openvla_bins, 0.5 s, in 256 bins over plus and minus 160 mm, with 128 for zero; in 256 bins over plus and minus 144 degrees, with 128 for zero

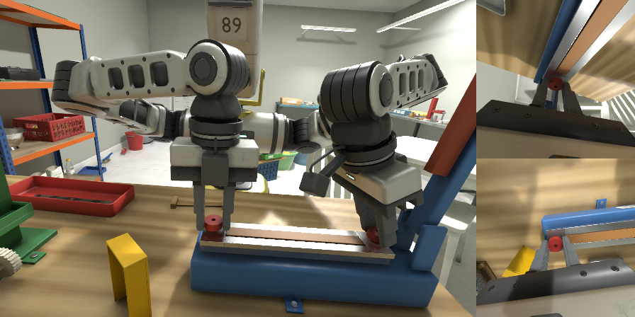R -37 92 338, -6 95 32, 99 3 10, 27. L 206 106 336, 35 86 37, -19 -32 93, 27. Base. Camera 295, 7 -95 -32

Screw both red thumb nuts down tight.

128 128 128 125 181 146 0 129 128 130 124 181 146 0 128 128 128
